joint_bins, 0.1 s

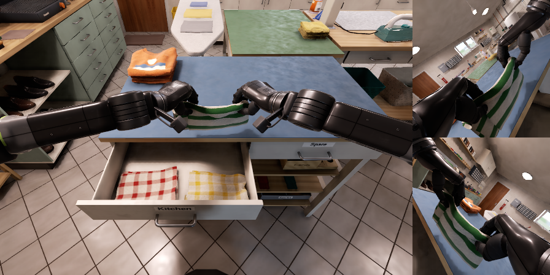R joints 76 51 -79 113 34 -39 52, 550 -103 1008, 41 25 -87, 75 45 49, 3, tips 18 42 122, 21 60 125, 4 59 124, -12 56 122, -27 58 109. L joints 82 43 -87 112 27 -44 64, 551 46 1007, 41 -25 -88, -75 45 -48, 5, tips 16 -39 123, 21 -60 125, 4 -58 125, -13 -54 121, -28 -55 109. Torso joints 298. Base. Head 0 46. Camera 91 -1 1387, 67 0 -74, 0 -100 0

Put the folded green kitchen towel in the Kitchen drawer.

128 129 128 131 127 127 129 0 128 128 128 128 128 128 128 128 128 128 128 128 128 128 128 128 129 129 131 127 126 129 0 128 128 128 128 128 128 128 128 128 128 128 128 128 128 128 128 128 128 128 128 128
